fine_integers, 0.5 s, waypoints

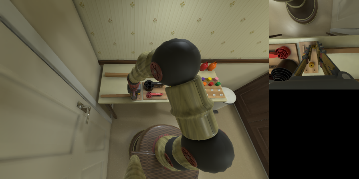R 401 237 32, -1 -1 -100, -12 99 -1, 16. Camera 40 201 866, 46 4 -89, 10 -100 0
40142,23656,3223,1833,-31268,109,1575

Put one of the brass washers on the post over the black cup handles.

40922,22351,12321,1837,-31340,122,1337
